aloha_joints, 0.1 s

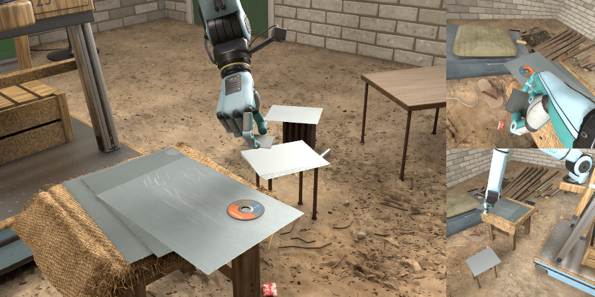R joints -39 59 0 106 91 -39 8, 822 225 383, 29 20 -94, 53 -85 -1, 31, tips 15 16 110, 15 78 111, 6 45 62, -10 43 56, -22 42 51. Torso joints 280. Camera 1430 -403 796, -68 59 -44, 67 74 -5
[-0.687, 1.026, 0.003, 1.842, 1.590, -0.674, 0.134, 0.32, 0.015, 0.016, 0.110, 0.015, 0.078, 0.111, 0.006, 0.045, 0.062, -0.010, 0.043, 0.056, -0.022, 0.042, 0.051, 0.280]

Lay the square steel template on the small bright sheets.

[-0.776, 1.038, 0.036, 1.850, 1.528, -0.693, 0.163, 0.16, 0.015, 0.019, 0.110, 0.016, 0.074, 0.110, 0.006, 0.045, 0.063, -0.010, 0.043, 0.056, -0.021, 0.042, 0.051, 0.280]
